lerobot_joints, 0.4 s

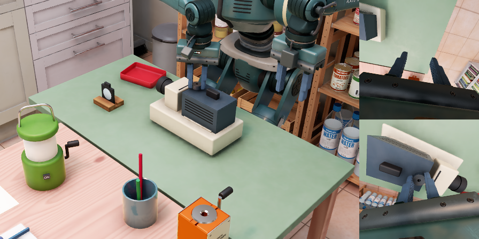R joints 100 -10 -95 70 -79 87 46, 417 140 155, 0 1 -100, 56 -83 -1, 24. L joints -26 118 31 92 115 -91 16, 426 431 262, 0 0 -100, 0 100 0, 50. Torso joints 347. Base. Camera 1338 913 854, -61 -55 -56, -68 73 3
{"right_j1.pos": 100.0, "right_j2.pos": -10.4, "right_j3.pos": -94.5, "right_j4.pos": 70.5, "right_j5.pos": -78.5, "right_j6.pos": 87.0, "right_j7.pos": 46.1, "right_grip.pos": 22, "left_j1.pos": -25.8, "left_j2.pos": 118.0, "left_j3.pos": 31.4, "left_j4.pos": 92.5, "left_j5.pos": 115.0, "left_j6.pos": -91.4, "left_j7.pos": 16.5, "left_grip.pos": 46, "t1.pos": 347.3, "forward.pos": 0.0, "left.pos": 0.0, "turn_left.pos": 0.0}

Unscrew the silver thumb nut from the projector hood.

{"right_j1.pos": 98.3, "right_j2.pos": -10.2, "right_j3.pos": -92.4, "right_j4.pos": 70.7, "right_j5.pos": -81.2, "right_j6.pos": 88.7, "right_j7.pos": -5.3, "right_grip.pos": 15, "left_j1.pos": -25.8, "left_j2.pos": 118.0, "left_j3.pos": 31.4, "left_j4.pos": 92.5, "left_j5.pos": 115.0, "left_j6.pos": -91.4, "left_j7.pos": 16.5, "left_grip.pos": 46, "t1.pos": 347.2, "forward.pos": 0.0, "left.pos": 0.0, "turn_left.pos": 0.0}
